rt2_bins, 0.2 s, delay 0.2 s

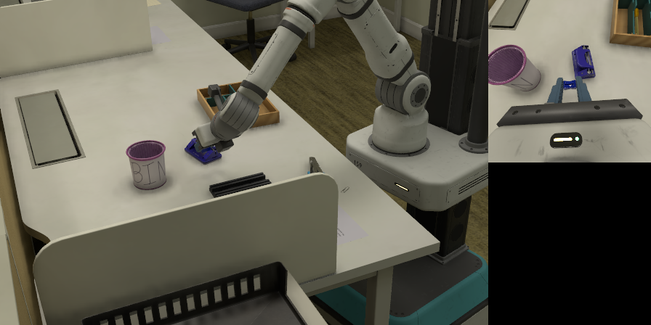R 566 -186 81, -2 -74 -68, -100 5 -2, 25. Base. Camera 1336 1058 870, -50 -70 -50, -80 60 -5

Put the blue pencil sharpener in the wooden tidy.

0 98 101 130 136 133 162 253 128 128 128
